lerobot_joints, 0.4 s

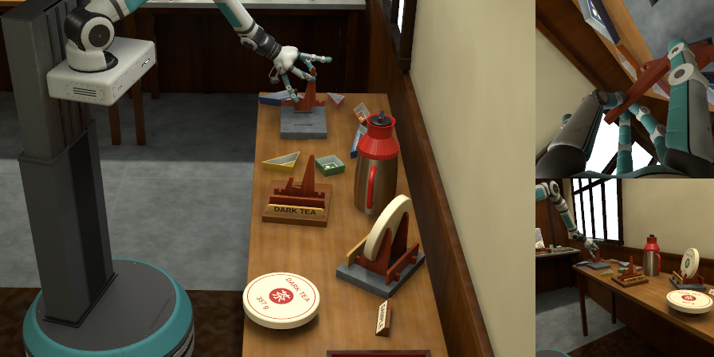R joints -55 60 85 70 -33 -132, 597 542 991, 78 23 -58, -28 96 0, 6, tips 0 -11 146, 92 -30 144, 6 9 146, -6 9 146, -95 -31 143. Torso joints 836. Base. Camera 1208 -1984 2203, -25 81 -53, 96 29 0
{"j1.pos": -54.9, "j2.pos": 60.3, "j3.pos": 84.6, "j4.pos": 69.9, "j5.pos": -32.8, "j6.pos": -131.5, "grip.pos": 4, "thumb_x.pos": 0.0, "thumb_y.pos": -10.7, "thumb_z.pos": 146.1, "index_x.pos": 91.7, "index_y.pos": -30.1, "index_z.pos": 144.4, "middle_x.pos": 6.4, "middle_y.pos": 9.1, "middle_z.pos": 146.1, "ring_x.pos": -6.2, "ring_y.pos": 9.0, "ring_z.pos": 146.2, "little_x.pos": -95.3, "little_y.pos": -30.8, "little_z.pos": 143.0, "t1.pos": 836.0, "forward.pos": 0.0, "left.pos": 0.0, "turn_left.pos": 0.0}

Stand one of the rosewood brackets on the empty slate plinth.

{"j1.pos": -55.0, "j2.pos": 61.2, "j3.pos": 83.6, "j4.pos": 71.0, "j5.pos": -33.1, "j6.pos": -132.2, "grip.pos": 4, "thumb_x.pos": 0.0, "thumb_y.pos": 13.3, "thumb_z.pos": 128.7, "index_x.pos": 91.6, "index_y.pos": -30.1, "index_z.pos": 144.4, "middle_x.pos": -3.7, "middle_y.pos": -9.8, "middle_z.pos": 132.1, "ring_x.pos": 3.9, "ring_y.pos": -9.9, "ring_z.pos": 132.8, "little_x.pos": -100.3, "little_y.pos": -32.6, "little_z.pos": 139.5, "t1.pos": 835.9, "forward.pos": 0.0, "left.pos": 0.0, "turn_left.pos": 0.0}
